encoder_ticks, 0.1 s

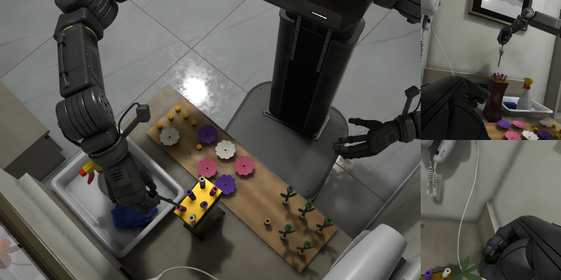R joints 72 31 -61 85 82 -70 11, 577 -49 1129, -21 19 -96, 74 67 -3, 8, tips 14 31 103, 18 53 104, 3 52 102, -8 33 56, -18 33 51. L joints -55 12 22 115 121 -62 -61, 196 200 925, 15 -87 -47, -91 6 -40, 81, tips 13 11 103, 17 -89 104, 3 -90 106, -11 -90 102, -24 -88 86. Torso joints 834. Base. Camera 687 201 1912, -29 -25 -92, -52 85 -6
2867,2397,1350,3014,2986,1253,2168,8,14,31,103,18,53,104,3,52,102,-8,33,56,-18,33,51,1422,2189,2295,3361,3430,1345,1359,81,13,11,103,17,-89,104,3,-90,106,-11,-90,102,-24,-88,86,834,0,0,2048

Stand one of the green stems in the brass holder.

2845,2405,1354,2985,2994,1268,2130,0,14,40,100,18,49,103,3,49,100,-8,33,56,-18,33,51,1421,2189,2295,3361,3431,1345,1359,81,13,11,103,17,-89,104,3,-90,106,-11,-90,103,-24,-88,86,834,0,0,2048
